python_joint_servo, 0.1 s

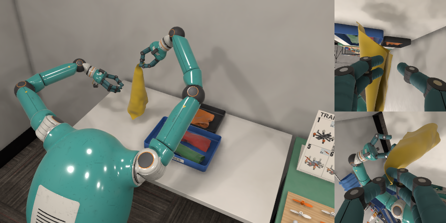R joints 149 47 -77 55 143 -89 154, 545 39 354, -13 65 -75, -23 -75 -62, 0, tips 0 -4 145, 12 2 147, -12 0 146. L joints 79 89 -36 99 -33 54 29, 558 185 165, 20 -90 -40, 98 22 0, 22, tips 0 20 145, 12 -19 147, -12 -19 147. Torso joints 318. Base. Camera -632 -590 1163, 71 29 -64, 42 -91 5
right.servo_j([2.598, 0.817, -1.352, 0.967, 2.492, -1.549, 2.686])
right.gripper.move(0.000)
right.move_thumb(0.000, -0.004, 0.145)
right.move_index(0.012, 0.002, 0.147)
right.move_middle(-0.012, 0.000, 0.146)
left.servo_j([1.374, 1.549, -0.633, 1.731, -0.582, 0.946, 0.502])
left.gripper.move(0.022)
left.move_thumb(0.000, 0.020, 0.145)
left.move_index(0.012, -0.019, 0.147)
left.move_middle(-0.012, -0.019, 0.147)
torso.move(0.318)
base.move(0.000, 0.000, 0.000)

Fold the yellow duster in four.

right.servo_j([2.596, 0.819, -1.352, 0.970, 2.492, -1.547, 2.687])
right.move_thumb(0.000, 0.020, 0.129)
right.move_index(0.012, -0.020, 0.134)
right.move_middle(-0.012, -0.019, 0.135)
left.servo_j([1.457, 1.457, -0.680, 1.630, -0.591, 1.052, 0.455])
left.gripper.move(0.020)
left.move_thumb(0.000, 0.019, 0.145)
left.move_index(0.012, -0.018, 0.147)
left.move_middle(-0.012, -0.018, 0.147)
